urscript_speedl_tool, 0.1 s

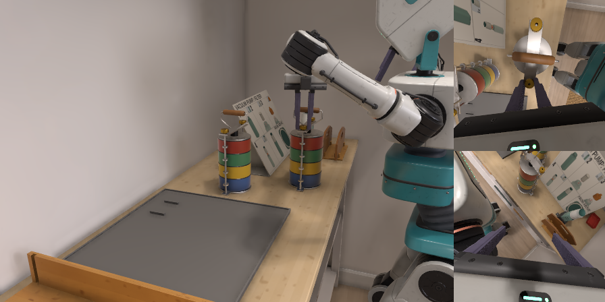R 593 178 1367, -39 92 1, -32 -15 94, 128. L 242 287 1185, 0 100 -1, 99 0 -15, 25. Base. Camera 1376, -1 30 95, 100 2 0

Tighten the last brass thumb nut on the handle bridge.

speedl(in_tool([0.000, 0.000, 0.000, 0.00, 0.00, 0.00]), a=5) # right
rq_move(0) # right
speedl(in_tool([0.000, 0.000, 0.000, -0.03, -0.01, 1.95]), a=5) # left
rq_move(254) # left
set_base([0.000, 0.000, 0.00])
